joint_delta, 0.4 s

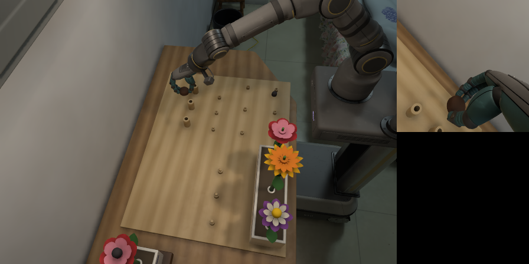R joints -5 35 17 78 -33 35 36, 624 152 172, 2 -1 -100, 100 3 2, 25, tips 13 19 105, 20 57 105, 5 57 106. Torso joints 573. Base. Camera 414 735 878, 16 -51 -85, -98 -18 -7

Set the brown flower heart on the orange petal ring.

R409374519583492566574485t501507498i499497499m500496499 B500500500
